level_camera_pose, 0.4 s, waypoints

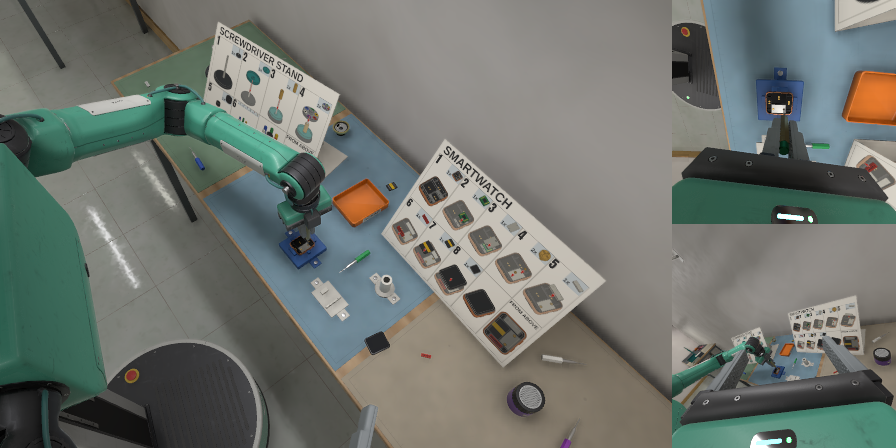R 89 537 57, 26 21 94, 87 37 -32, 110. L -63 924 547, 0 100 0, 87 0 50, 11. Base. Camera 1021, 0 85 52, 100 -1 0
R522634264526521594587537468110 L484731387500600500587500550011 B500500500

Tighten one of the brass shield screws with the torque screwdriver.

L484732387500600500596500528007
